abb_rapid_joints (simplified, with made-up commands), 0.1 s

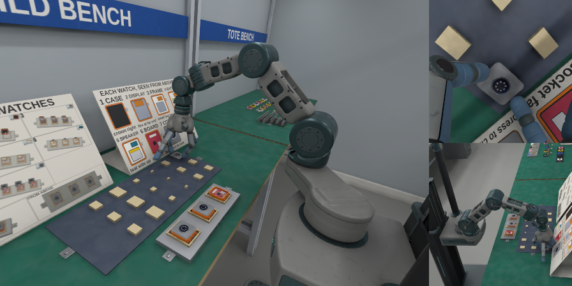R joints 54 -49 42 80 -12 58 6, 622 -137 829, 1 11 -99, 100 -4 0, 43, tips 0 -31 157, 124 0 138, 0 31 158, -124 0 138. Torso joints 525. Base. Camera 161 519 1253, 38 -82 -42, -88 -46 9
MoveAbsJ [54.2,-48.6,41.8,79.9,-11.6,57.9,6.3], v10, fine, tool0;
g_MoveTo 42.7;
Set_thumb [0.0,-30.7,157.3];
Set_index [123.9,0.0,138.1];
Set_middle [0.0,31.1,157.7];
Set_ring [-123.9,0.0,138.1];
Set_torso [525.3];
Set_base [0.0,0.0,0.0];

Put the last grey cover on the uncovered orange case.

MoveAbsJ [54.2,-48.6,41.9,79.9,-11.5,57.8,6.2], v10, fine, tool0;
g_MoveTo 40.2;
Set_thumb [0.0,-28.2,157.3];
Set_index [124.5,0.0,137.9];
Set_middle [0.0,28.6,157.6];
Set_ring [-124.5,0.0,137.9];
